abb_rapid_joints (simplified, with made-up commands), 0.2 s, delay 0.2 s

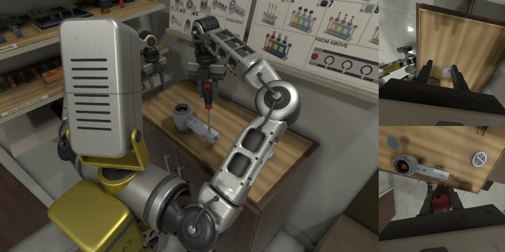R joints 126 13 -91 76 -56 105 -127, 408 -25 270, -1 0 -100, 24 -97 0, 33. L joints 126 43 -121 73 116 -93 96, 513 314 160, 0 0 -100, 96 -30 0, 45. Torso joints 266. Base. Camera -110 -346 683, 58 47 -67, 56 -82 -9
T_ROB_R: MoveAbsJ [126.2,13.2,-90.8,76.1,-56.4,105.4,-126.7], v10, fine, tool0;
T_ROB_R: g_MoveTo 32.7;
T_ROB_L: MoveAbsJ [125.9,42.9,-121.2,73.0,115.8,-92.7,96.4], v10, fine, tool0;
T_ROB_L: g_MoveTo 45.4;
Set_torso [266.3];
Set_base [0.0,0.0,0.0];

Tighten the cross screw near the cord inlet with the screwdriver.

T_ROB_R: MoveAbsJ [125.5,13.9,-91.0,77.6,-56.9,104.5,-126.3], v30, fine, tool0;
T_ROB_R: g_MoveTo 18.0;
T_ROB_L: MoveAbsJ [125.8,42.9,-121.3,73.0,115.8,-92.7,96.4], v10, fine, tool0;
